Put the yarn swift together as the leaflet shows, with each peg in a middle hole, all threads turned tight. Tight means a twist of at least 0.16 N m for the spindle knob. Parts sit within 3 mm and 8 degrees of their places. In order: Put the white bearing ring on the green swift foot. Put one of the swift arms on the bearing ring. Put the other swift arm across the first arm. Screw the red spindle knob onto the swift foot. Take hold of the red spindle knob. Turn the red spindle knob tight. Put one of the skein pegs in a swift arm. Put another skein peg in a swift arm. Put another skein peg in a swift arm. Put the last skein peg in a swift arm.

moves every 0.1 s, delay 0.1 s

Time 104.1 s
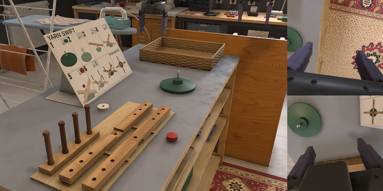C525 R511570567500600500410500543094e554510646 L612554545500600500590500457094e671516611

hold
B500501498
B501504494
B503509489
B504513483
B506517476
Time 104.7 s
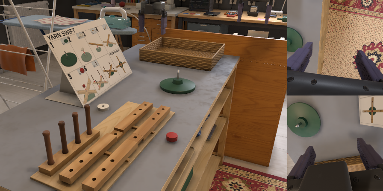C525 R510570568500600500411500546094e555510646 L611554544500600500589500454094e672516609

B507521470
B508525465
B510529461
B511532455
B513535450
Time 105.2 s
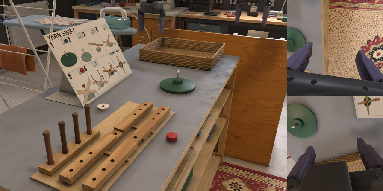C525 R509570574500600500418500557094e563510646 L606554537500600500582500443094e675516595

B514538446
B515542442
B516545437
B518547433
B519549430
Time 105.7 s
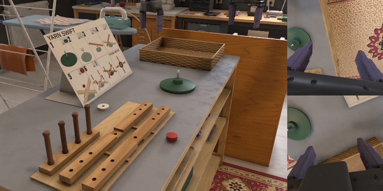C525 R509570585500600500433500574094e577510643 L595554527500600500567500426094e675516569

B519551427
B520553425
B521555422
B522556421
B522557419
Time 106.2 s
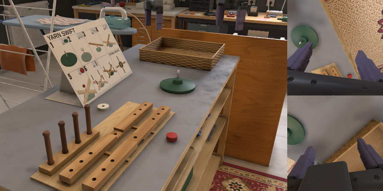C525 R513570599500600500457500590094e595510635 L578554519500600500543500410094e667516536

B522558418
B523559417
B523559417
B523558417
B523558418
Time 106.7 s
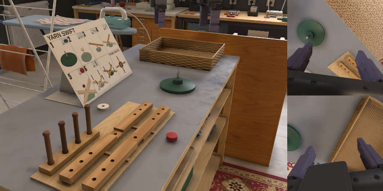C525 R521570612500600500488500599094e610510620 L558554515500600500512500401094e648516504

B522557419
B521556420
B521555422
B521553424
B520552427
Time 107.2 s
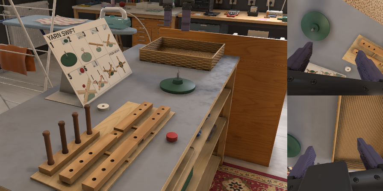C525 R533570621500600500519500598094e620510602 L538554518500600500481500402094e620516479

B518550430
B517547433
B517545437
B516542441
B514539445
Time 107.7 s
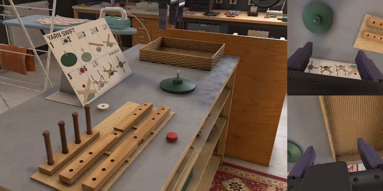C525 R544570626500600500544500590094e624510584 L522554525500600500456500410094e591516466

B512536449
B511532454
B510529460
B509525465
B507521470
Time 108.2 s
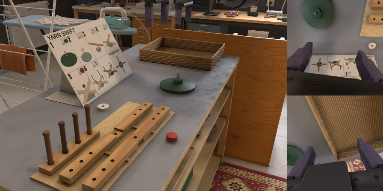C525 R553570628500600500559500580094e623510572 L513554532500600500441500420094e569516462

B506517476
B504514482
B503509487
B501505493
hold
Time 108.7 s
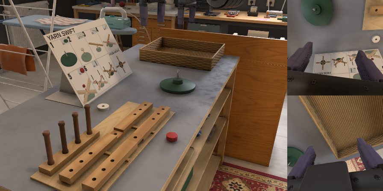C525 R556570628500600500565500576094e622510566 L509554536500600500435500424094e558516461

hold
hold
hold
R500502500 L500502500
R500507500e500507500 L500507500e500507500
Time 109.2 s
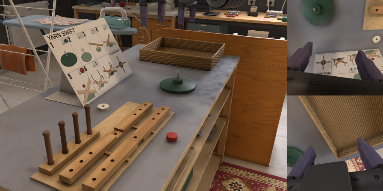C525 R557571628500600500565500576094e622510566 L509555536500600500435500424094e558516461

R500515500e500516500 L500515500e500516500
R500522500e500521500 L500522499e500521500
R500526500e500521500 L500526500e501521499
R500523500e500520500 L500524500e500520500
R500520500e500520500 L500519500e500520500
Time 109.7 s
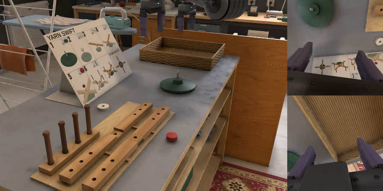C525 R557581628500600500565500576094e622518566 L509566536500600500435500424094e558525461

R500519500e500520500 L500519500e500520500
R500519500e500520500 L500518500e500520500
R501514500e501520499 L500513500e499520501
R500506500e501512499 L500506500e499511501
hold
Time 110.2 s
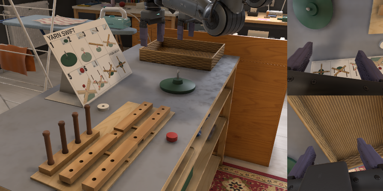C525 R557590628500600500565500576094e622531566 L510574536500600500435500424094e558537461

hold
L500501500
hold
R503500499 L499501499500500500472
R514501497 L492506493
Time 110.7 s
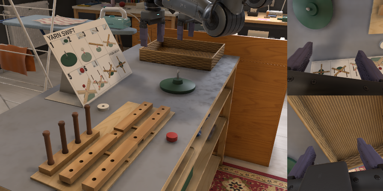C525 R557590628500600500565500576094e622530565 L509574536500600500435500424094e558536461

R528503494 L484512484
R543504489 L476518475
R554504487 L469523470
R559504486 L465526467
R560503486 L464526466
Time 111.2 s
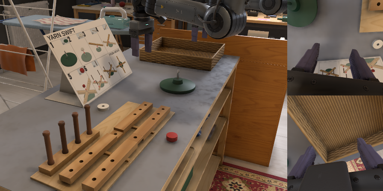C525 R582592622500600500565500576094e639537552 L495585522501600500435500424066e558537458

R559503486 L464525466
R559503486 L463525466
R559502486 L463526466
R556501487 L464526466
R547501489 L464525466
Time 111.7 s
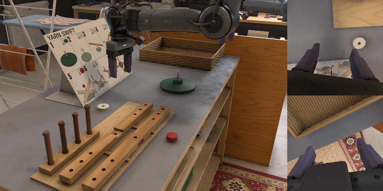C525 R614593615500600500565500576094e650537531 L475600503501600500435501424066e552536457

R534501492 L465526467
R517500496 L473527476
R505500499 L483528485
R501500501 L492525493
L498518498
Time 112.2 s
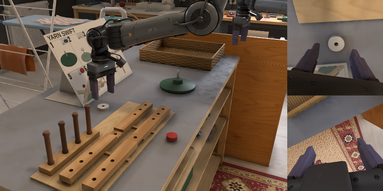C525 R624593613500600500565500576094e650537526 L463613491501600500435500424066e543534456

L500510500
hold
hold
hold
L501509501
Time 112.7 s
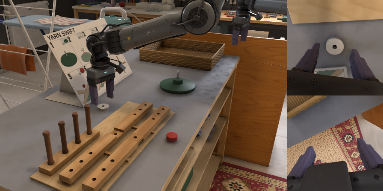C525 R624593613500600500565500576094e651537526 L462617491500600500435500424066e541533456

L501517501
L500518500
L500516499
L500509500
hold
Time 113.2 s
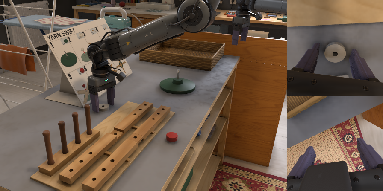C525 R624593613500600500565500576094e651537526 L463625491500600500435500424066e538532458

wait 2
L500500500500500500460
L500500500500500500460
L500500500500500500460
hold
L500500500500500500460
L500500500500500500460
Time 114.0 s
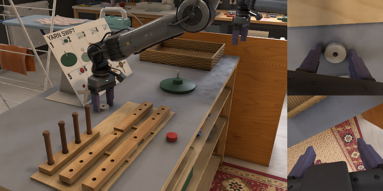C525 R624593613500600500565500576094e651537526 L463625491500600500435500424044e538532458

L500500500500500500490
L500500500500500500490
L500500500500500500490
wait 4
L500486500500502500500
L503472502500504500500
L519471513500507500500
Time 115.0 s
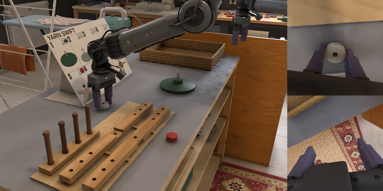C525 R624593613500600500565500576094e651537526 L463619492500600500432500426043e541533456

L537476525500511500500
L548481533500512499500
L550484535500512499500
L549485535500512500500
L550486535500511500500
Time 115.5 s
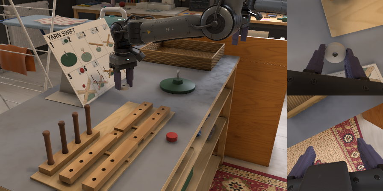C525 R624593613500600500565500576094e651537526 L484609507499600500419500441043e555537454

L551486534500511499500
L550485534500512499500
L549486535500512499500
L549486535500512499500
L550485534500512500500
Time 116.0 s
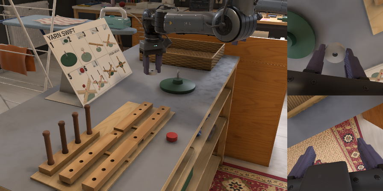C525 R624593613500600500565500576094e651537526 L512601526500600500408500460043e563538452

L549485534500511500500
L547487533500511499500
L543490530500510499500
L527503519501506499500
L510516507
